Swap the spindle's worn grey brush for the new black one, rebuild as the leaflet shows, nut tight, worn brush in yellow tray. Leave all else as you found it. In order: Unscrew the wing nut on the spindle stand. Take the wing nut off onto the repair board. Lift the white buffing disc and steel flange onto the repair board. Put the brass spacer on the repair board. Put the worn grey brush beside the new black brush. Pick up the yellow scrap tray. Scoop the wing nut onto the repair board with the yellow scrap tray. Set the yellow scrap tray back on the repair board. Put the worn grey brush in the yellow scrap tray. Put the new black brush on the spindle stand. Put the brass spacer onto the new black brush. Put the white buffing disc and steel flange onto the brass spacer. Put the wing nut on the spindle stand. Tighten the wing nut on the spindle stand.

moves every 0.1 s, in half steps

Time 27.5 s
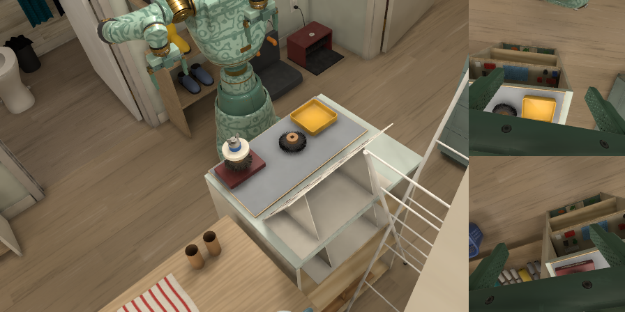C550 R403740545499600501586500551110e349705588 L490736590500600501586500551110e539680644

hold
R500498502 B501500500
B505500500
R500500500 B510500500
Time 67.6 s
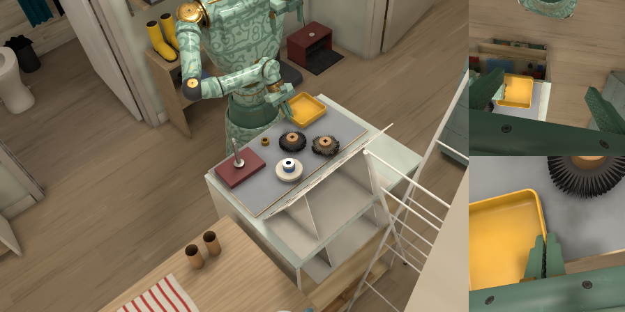C550 R508800537529586459418500442002e422749542 L514736599500600501586500551110e575678638

hold
R500500502
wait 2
R500500502500500500524
hold
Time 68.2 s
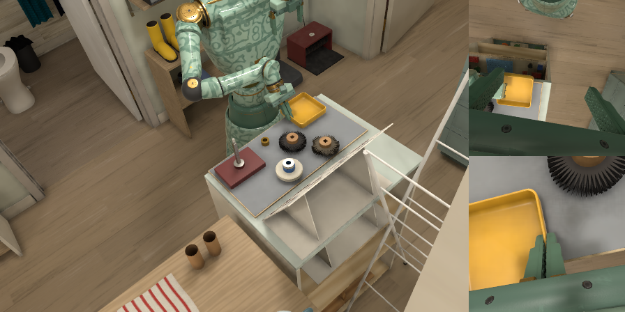C550 R508800537529586459418500442011e422749542 L514736599500600501586500551110e575677638

hold
hold
R500488500
R498468500
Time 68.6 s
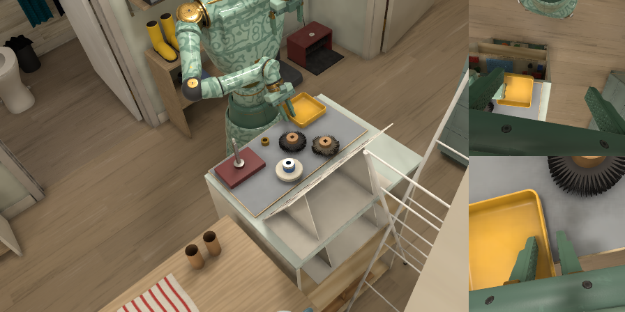C550 R508798537529586459418500442026e422748542 L514736599500600501586500551110e575678638

R489444493500500500519
R474428481
R453432467502500500500
R432450453504502502500
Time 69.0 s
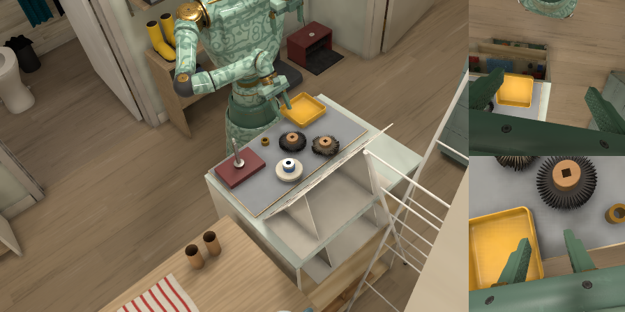C550 R501785532529587460418500442045e416741539 L514736599500600501586500551110e575678638

R421464444
R418468441504500502500
R418468441
R420468441502500502500
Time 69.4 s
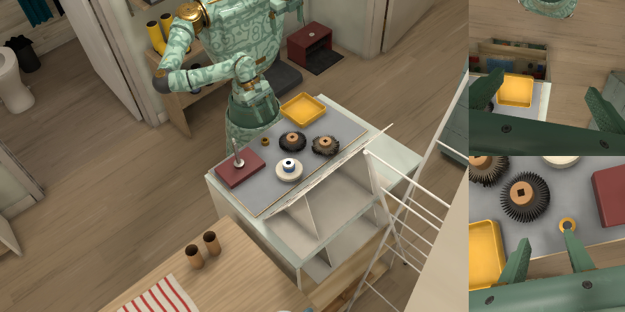C550 R483778520528588462418501442045e398735541 L514736599500600501586500551110e575678638

R420470441502500502500
R420470441504500502500
R420470439504502502500
R422472436502502502500
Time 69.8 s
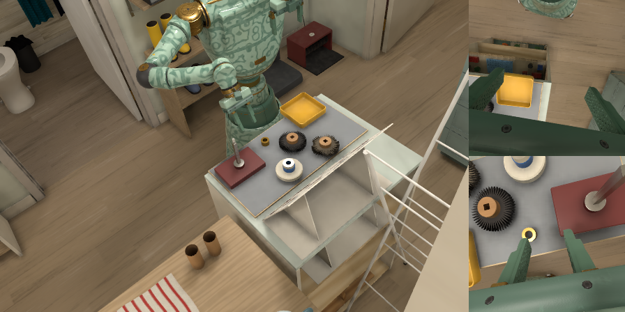C550 R466772506526589464418501443045e384730546 L514736599500600501586500551110e575678638

R431480429502500502500
R440488421
R451494429
R466496444
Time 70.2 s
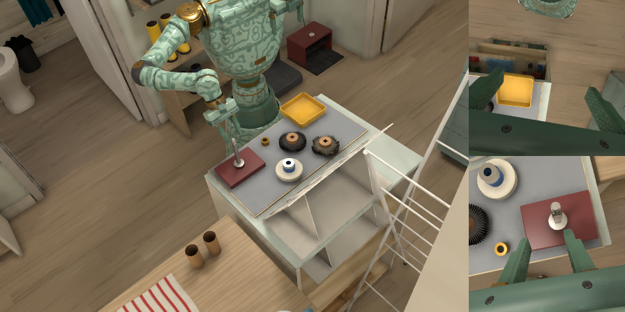C550 R454770491526590465418501442045e379729549 L514736599500600501586500551110e575678638

R481498466
R493498487
hold
hold
hold
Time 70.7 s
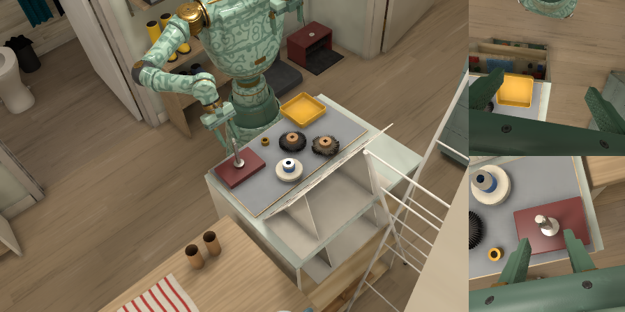C550 R453770488526590464418501443045e379729548 L514736599500600501586500551110e575677638

R509508487498500500495
R519518472
R523518470
R519512476
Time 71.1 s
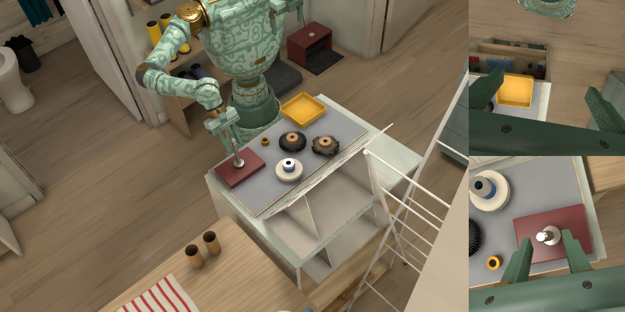C550 R456773484526590464418500442040e384730546 L514736599500600501586500551110e575677638

R509504487
hold
hold
R500500500500502500460
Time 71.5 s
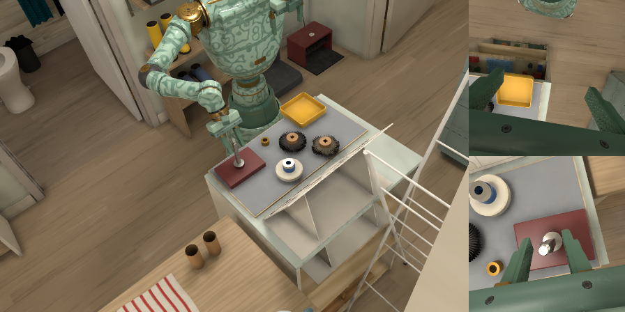C550 R457774482526590464418500442040e386731545 L514736599500600501586500551110e575677638

hold
hold
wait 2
R500494502500500500500
R500488502
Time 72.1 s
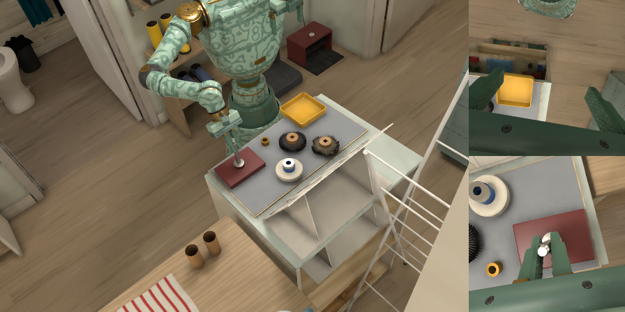C550 R457774482525590464418500443012e386731545 L514736599500600501586500551110e575678638

R500484502
R500480502
R502474502
R502472502
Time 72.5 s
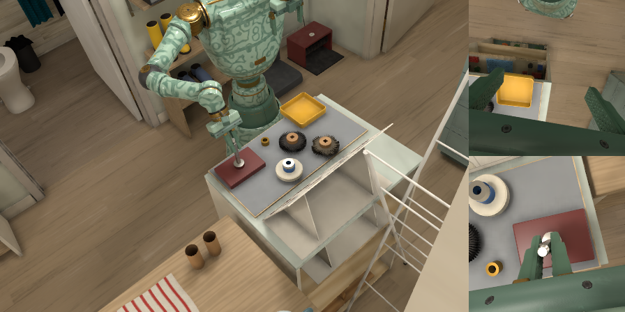C550 R457774482525590464418500443012e386731545 L514736598500600501586500551110e575678638

R500470504
hold
hold
hold
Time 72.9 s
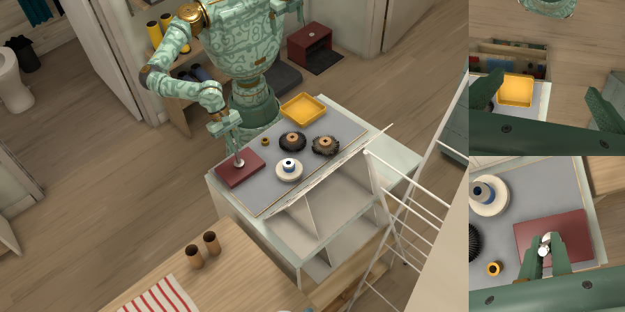C550 R457773481525590465418500443012e386731545 L514736598500600501586500551110e575677638

hold
R499496506500500500500
hold
hold
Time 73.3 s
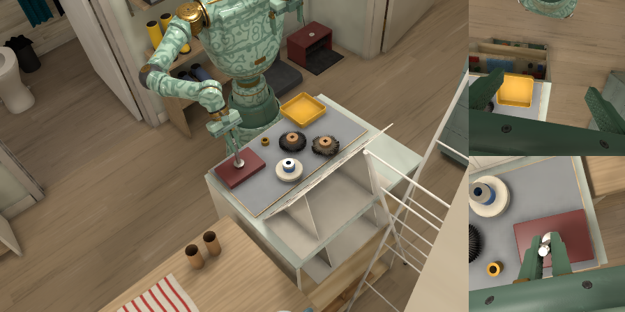C550 R457773481525590464418500443012e386731545 L514736599500600501586500551110e575677638

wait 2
R499496506 L500498504
R499500506
hold
R499502506500500500528
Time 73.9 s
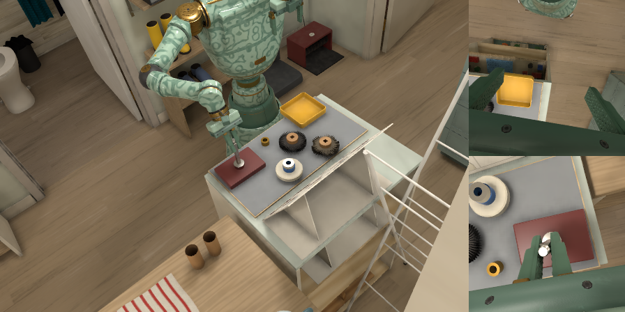C550 R457773481525590464418500443012e386731545 L514736599500600501586500551110e575677638

hold
hold
hold
R496502504
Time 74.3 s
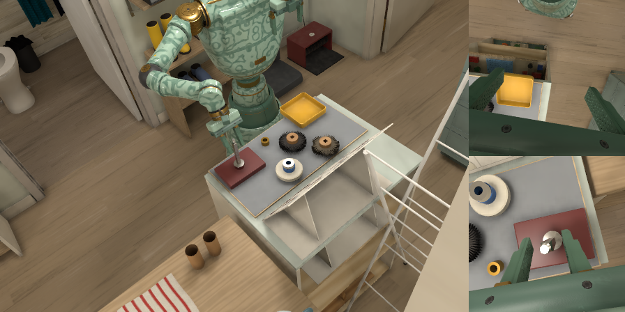C550 R457773482525590464418500443040e386731545 L514736599500600501586500551110e575677638

R486498519
R476494540500500500540 L500498502
R463498565500500500540
R455508582502498500540
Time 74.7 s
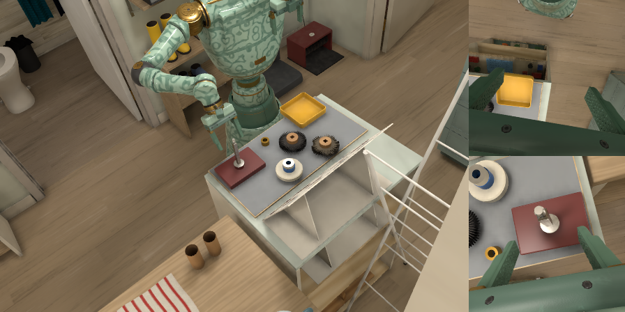C550 R451773492525590464418500443094e379730549 L514736599500600501586500551110e575677638

R452520592502498502530
R456530594
R460534596504498500500
R460536596
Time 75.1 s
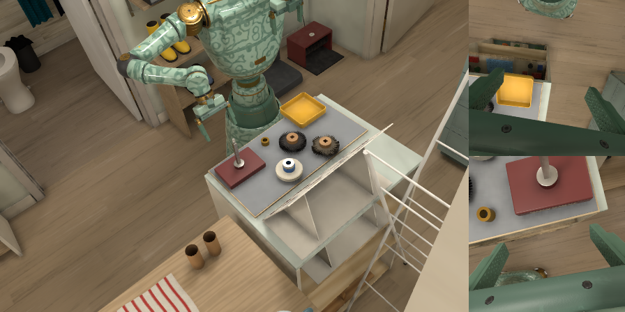C550 R442779511525590465418499442110e364726560 L514736599500600501586500551110e575678638

R458538594504498500500
R460544592504498502500
R465554587
R472564580504500502500
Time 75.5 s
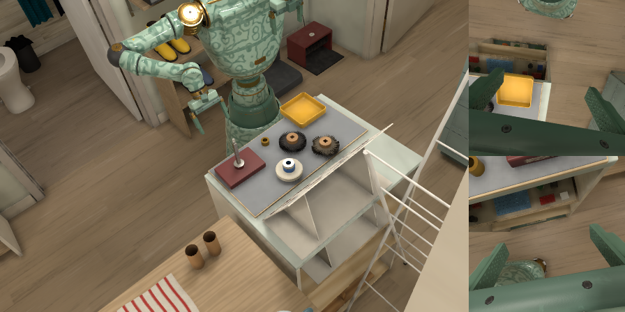C550 R434789530524591466419499442110e355721571 L514736599500600501586500551110e575677638

R477576570506500503500
R482584560
R489590551506500501500
R493594546506500503500
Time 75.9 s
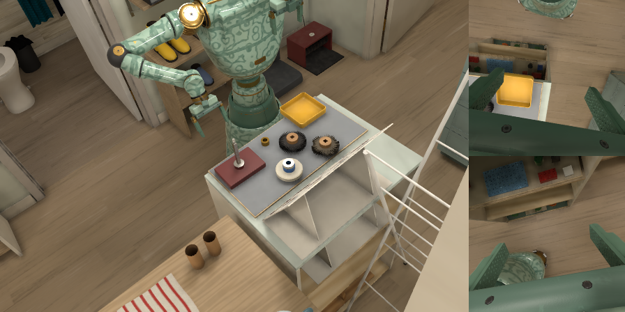C550 R431807542522592469419500441110e354722572 L514736599500600501586500551110e575677638

R494598540
R494598538504500502500
R494594538504500502500
R494588536
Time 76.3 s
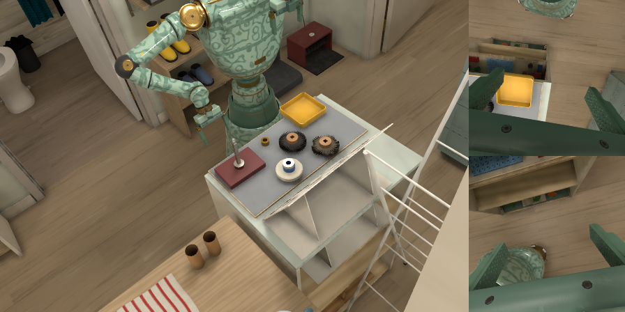C550 R429828550521594471419500441110e359732568 L514736599500600501586500551110e575677638

R497570530502500502500e522540484
R498548520
R499524508
hold
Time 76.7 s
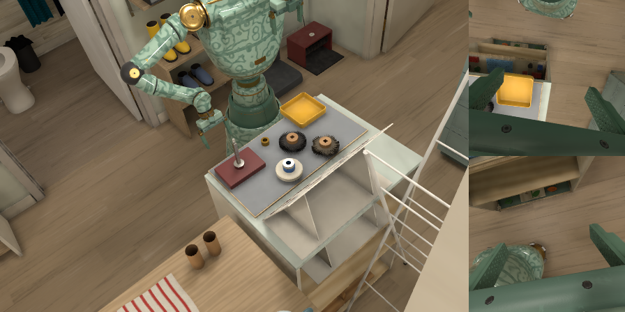C550 R429837554520594472419499441110e362739565 L514736599500600501586500551110e575677638

hold
R500498502
L498502500500502502460
L484522496499510514460
L469542491497516526461
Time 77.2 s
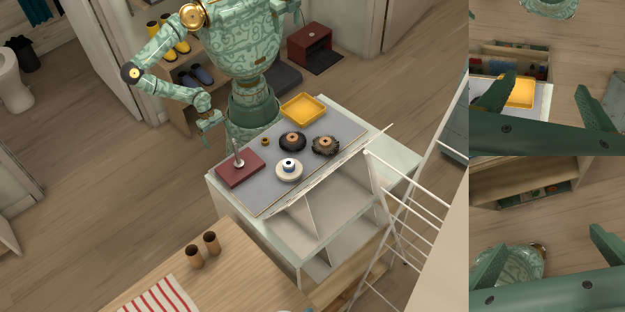C550 R429837554520594472419500441110e362739565 L513738598496600500587504549070e577680637

L461548490497518532500
L459544492495518534500
L456540495494516536500
L456536497494514536500
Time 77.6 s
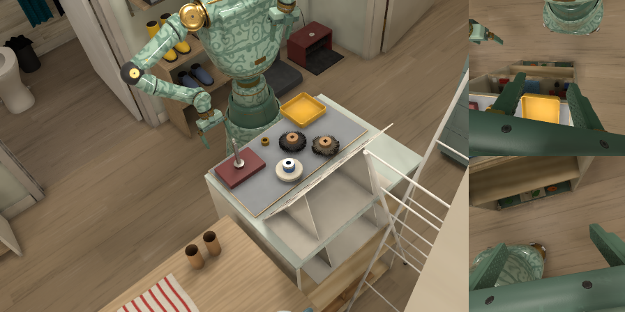C550 R429837554520594472419500441110e362739565 L504747597472596499589526537056e582694633

L454530497492512537500
L452524497492508539500
L454520497492506537500
L456514495492504537500
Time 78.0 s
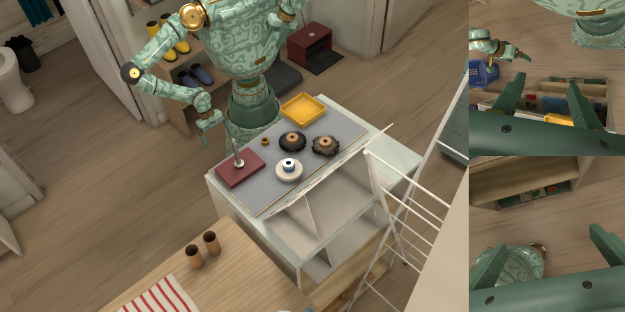C550 R429837554520594472419500441110e362739565 L494753596447585497581551529056e587709632

L458510494492500539500
L460508494492498539500
L465504492490496537500
L469500491490494537500
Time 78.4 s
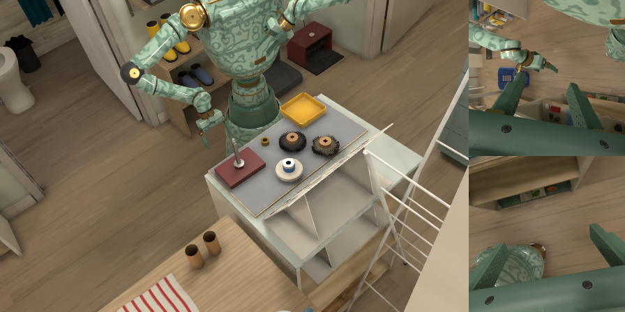C550 R429837554520594472419500441110e362739565 L486755594426567492564573526056e589724635

L473496487490490537500
L478494484490486537500
L484494482490484535500
L490494481491484533500
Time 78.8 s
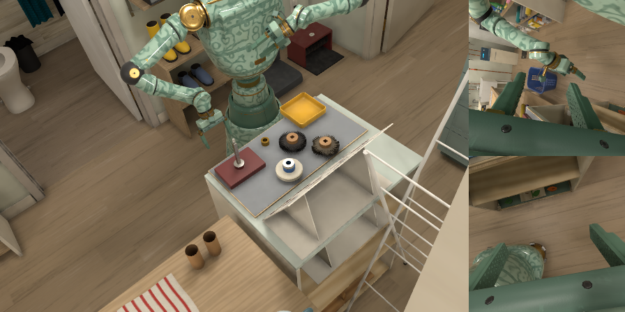C550 R429837554520594472419500441110e362739565 L481754591413544480540589524056e590738640

L496494476491480531500
L501494474491478531500e501546530
L507496473491476529500e501542532
L515500471491474525500e496546536
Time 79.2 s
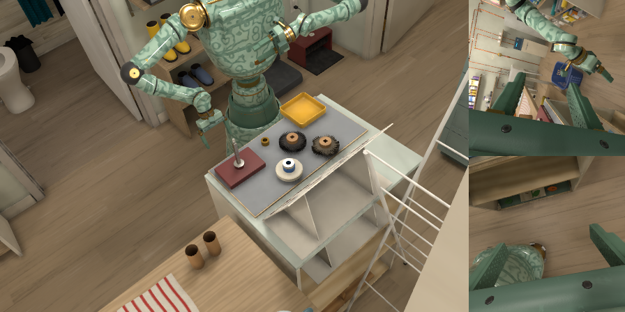C550 R429837554520594472419500441110e362739565 L481753585409523464515596522056e590748646

L523502470492470523500
L527504471492468523500
L533510471492468521500
L539514472494466519500
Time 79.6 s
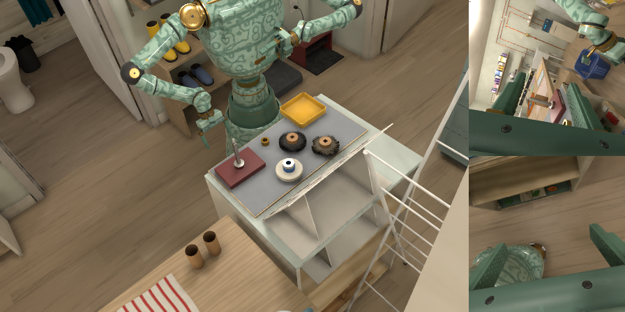C550 R429837554520594472419500441110e362739565 L486754579417505444494598517056e587762656

L545518472494464516500
L549522475495462512500
L554528479495462510500
L558532482497462508500e419578580
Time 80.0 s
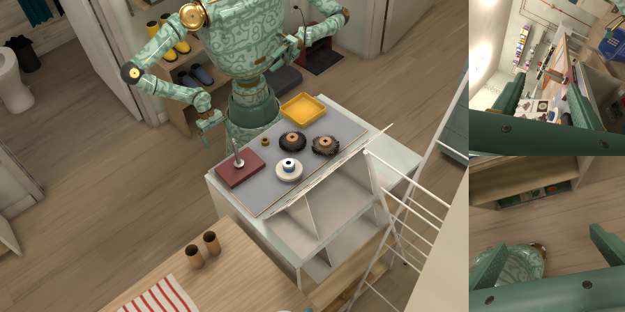C550 R429837554520594472419500441110e362739565 L497758574434496425481598510056e576779671

L562536486497460506500e405574581
L565540491498458504500e397564580
L567544497500460500500e394550576
L566546503500460498500e390538571
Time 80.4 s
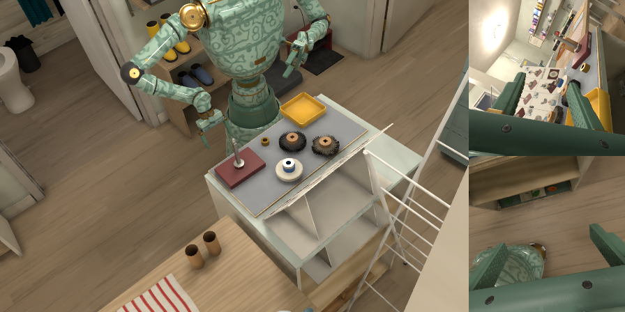C550 R429837554520594472419500441110e362739565 L510766572458493409477597503056e556792687

L567548511501460494500e391526567
L569550515501460492500e391516561
L568550521503460490500e394508553
L566548525503462488500e401500546
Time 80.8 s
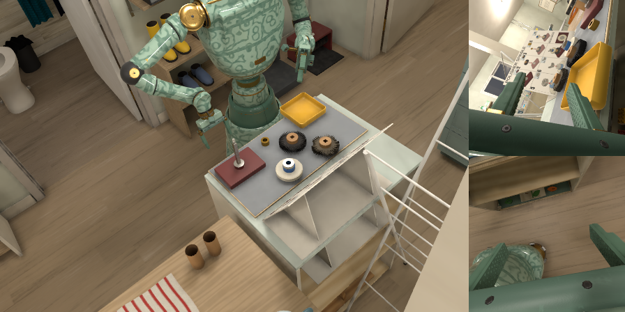C550 R429837554520594472419500441110e362739565 L525777575485495401482598498056e535795700

L563548533505464486500e405494543
L564548539506464484500e412488537
L562546543506466483500e420484534
L554540542506468481500e433484527
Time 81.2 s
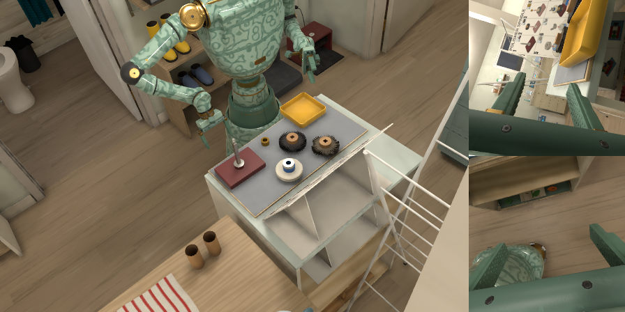C550 R429837554520594472419499441110e362739565 L538787583510499400494600498056e519793708

L533526528503480488500e456490516
L513510509500492496500e479496504
L502500500e492500497
Le496500498
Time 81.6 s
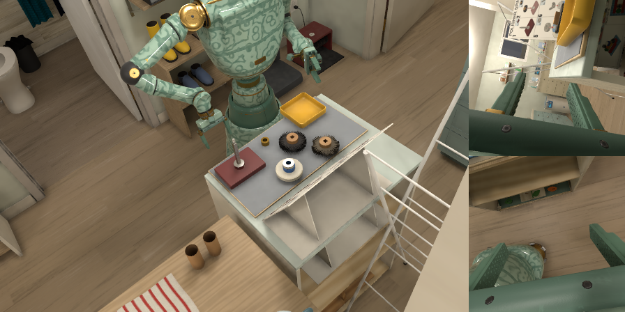C550 R429837554520594472419499441110e362739565 L542790587518500402500600500056e514791710

hold
hold
L496492496498502500500
L487474487490504501500
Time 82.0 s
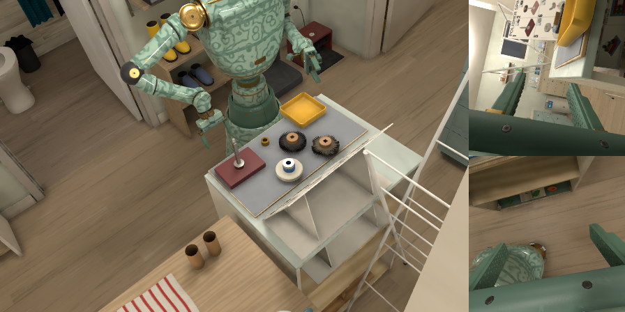C550 R429837554520594472419499441110e362739565 L542789586518499402500600499056e514792710

L472450477480508502500
L455428469471514505500
L443410466463518506500
L435398471459522510500
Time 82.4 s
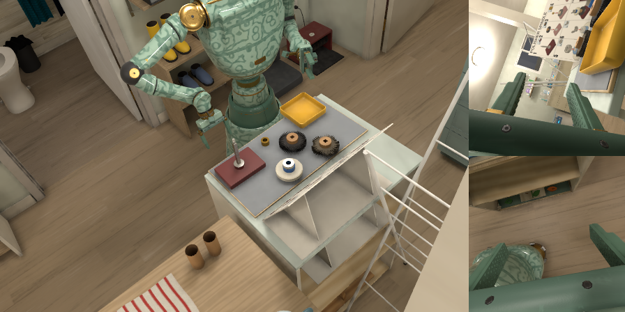C550 R429837554520594472419499441110e362739565 L533775580510480403496598479056e521794705

L428396480459524512500e583512454
L424400492460526516500e598508448
L432420501466526519500e607500441
L441444508476524520500e611490439
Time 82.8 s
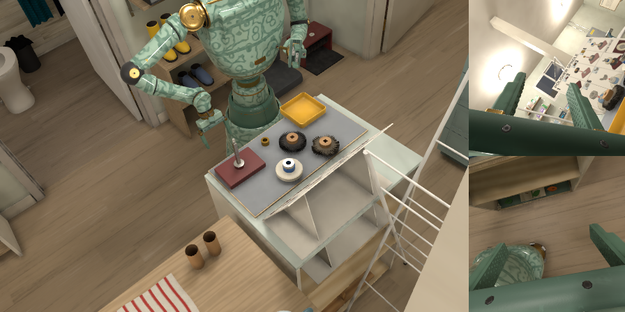C550 R429837554520594472419500441110e362739565 L518755578498454411479587455056e538796694

L453472509488520517500e615476437
L469502507501516514500e613464439
L488532503511508507500e606454445
L508558501522500500500e599448452
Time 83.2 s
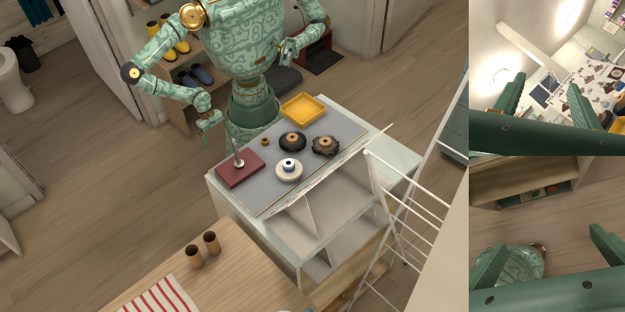C550 R429837554520594472419499441110e362739565 L511755579493452413466583457056e561789682

L528578503531492493500e592440461
L550590505535486488500e581436470
L565592509538480482500e571436479
L577588514536476478500e560440486
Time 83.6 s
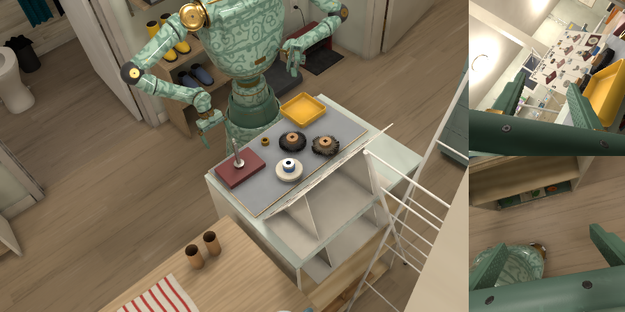C550 R429837554520594472419499441110e362739565 L521773580499475403476594476056e579776676

L583578519533474477500e549444491
L580564520529474477500e539452496
L570548521524478480500e528460499
L554536520520484486500e520472502
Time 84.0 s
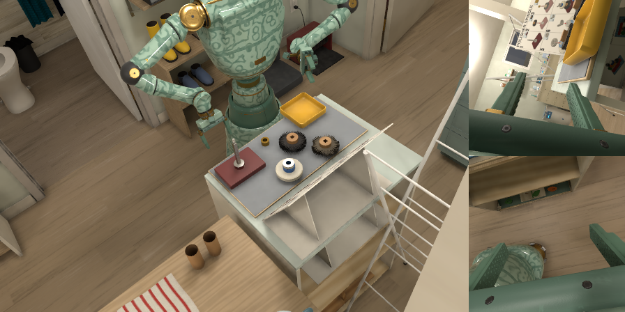C550 R429837554520594472419499441110e362739565 L538787585514495401495600494056e588765675

L533522513513488491500e512484501
L514508505507494495500
L502500500
hold
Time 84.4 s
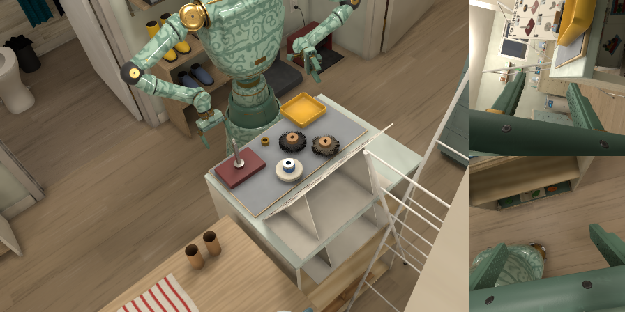C550 R429837554520594472419499441110e362739565 L542790586519500402500600500056e590763676

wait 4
L498500502
hold
hold
L498500500
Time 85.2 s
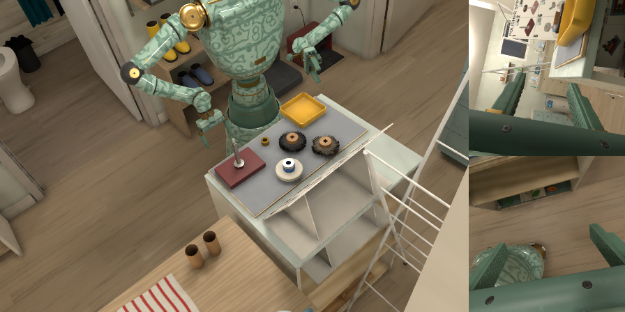C550 R429837554520594472419499441110e362739565 L542790587519500402500600500056e590763676

L485508490500492500500
L468520479500484500500
L449534467500476500500
L434542457500470500500
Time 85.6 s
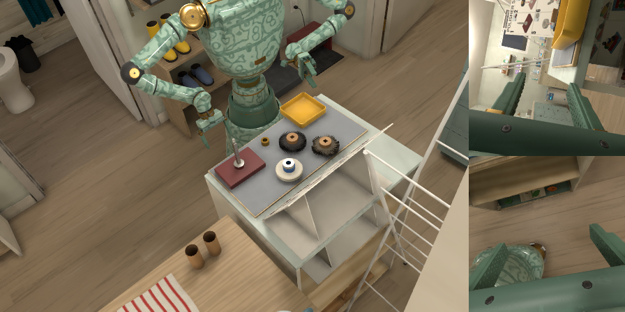C550 R429837554520594472419499441110e362739565 L536794582529500404500600500056e581774669

L425534450500468500500
L421522446500470500500
L422512442500472502500
L425504444500474502500
